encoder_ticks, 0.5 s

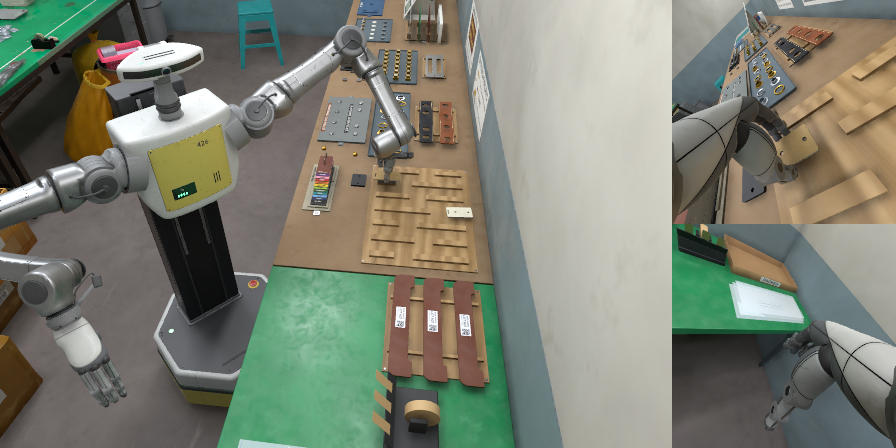R joints 7 96 -10 135 62 -59 56, 518 -427 190, 0 0 -100, 100 0 0, 104, tips 9 -10 133, 25 112 135, 7 113 135, -11 113 131. L joints 53 113 -94 109 -104 77 -31, 243 657 39, 0 0 -100, 71 -71 0, 45, tips 13 -19 134, 26 -81 135, 7 -81 135, -11 -44 66. Torso joints 658. Base. Camera 1272 -376 1139, -58 45 -68, 62 78 -2
2126,3146,1936,3579,2758,1377,2681,104,9,-10,133,25,112,135,7,113,135,-11,113,131,2652,3336,973,3283,868,2925,1691,45,13,-19,134,26,-81,135,7,-81,135,-11,-44,66,658,0,0,2048

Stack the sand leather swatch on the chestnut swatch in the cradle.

2129,3144,1933,3579,2758,1376,2681,104,9,-10,133,25,112,135,7,113,135,-11,113,131,2730,3456,965,3347,1034,3066,1840,30,14,-34,132,25,-73,134,7,-73,133,-11,-45,61,658,0,0,2048
